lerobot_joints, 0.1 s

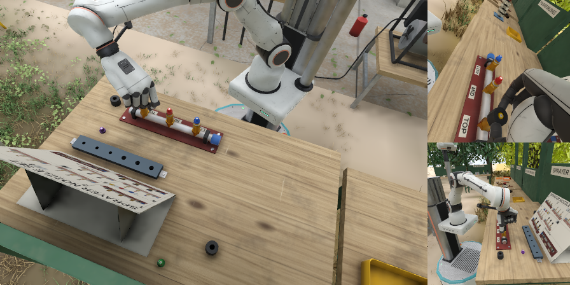R joints 28 38 64 -10 121 -163, 614 -179 94, 0 0 -100, -3 100 0, 16, tips 25 40 154, 25 90 156, 9 64 89, -14 61 79, -31 59 72. Torso joints 399. Camera 946 340 767, -47 -29 -83, -64 76 9
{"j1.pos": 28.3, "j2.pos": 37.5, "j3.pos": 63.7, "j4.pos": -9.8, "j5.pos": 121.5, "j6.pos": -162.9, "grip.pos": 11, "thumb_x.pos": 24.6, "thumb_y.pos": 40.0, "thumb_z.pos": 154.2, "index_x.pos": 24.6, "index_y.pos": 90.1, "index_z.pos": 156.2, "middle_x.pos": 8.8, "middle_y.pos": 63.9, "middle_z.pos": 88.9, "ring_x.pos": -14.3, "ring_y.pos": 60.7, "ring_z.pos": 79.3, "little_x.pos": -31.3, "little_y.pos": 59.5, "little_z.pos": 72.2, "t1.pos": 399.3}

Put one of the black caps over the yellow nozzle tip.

{"j1.pos": 28.3, "j2.pos": 37.4, "j3.pos": 64.2, "j4.pos": -9.5, "j5.pos": 120.8, "j6.pos": -162.8, "grip.pos": 0, "thumb_x.pos": 25.7, "thumb_y.pos": 47.2, "thumb_z.pos": 152.1, "index_x.pos": 25.8, "index_y.pos": 83.2, "index_z.pos": 153.7, "middle_x.pos": 8.8, "middle_y.pos": 63.9, "middle_z.pos": 88.8, "ring_x.pos": -14.9, "ring_y.pos": 60.4, "ring_z.pos": 79.7, "little_x.pos": -30.6, "little_y.pos": 59.4, "little_z.pos": 72.2, "t1.pos": 399.3}
